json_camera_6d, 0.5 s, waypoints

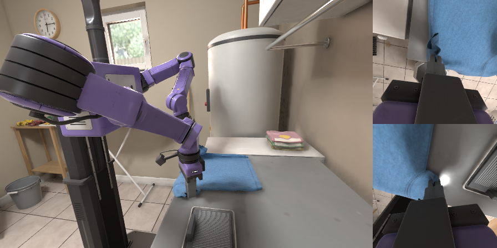R 16 225 556, 5 95 29, 30 27 -92, 3. L 33 97 777, 36 92 17, -17 24 -95, 3. Base. Camera 1222, -6 -97 -25
{"right": {"position": [0.016, 0.225, 0.556], "rotation": [0.953, -0.137, 0.272, 0.300, 0.266, -0.916], "gripper": 0.003}, "left": {"position": [0.033, 0.097, 0.777], "rotation": [0.916, -0.317, -0.248, -0.174, 0.243, -0.954], "gripper": 0.003}, "base": [0.000, 0.000, 0.000]}

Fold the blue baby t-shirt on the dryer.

{"right": {"position": [0.015, 0.229, 0.557], "rotation": [0.953, -0.134, 0.273, 0.300, 0.266, -0.916], "gripper": 0.001}, "left": {"position": [0.026, 0.116, 0.738], "rotation": [0.741, -0.220, -0.635, -0.537, 0.373, -0.756], "gripper": 0.002}, "base": [0.000, 0.000, 0.000]}
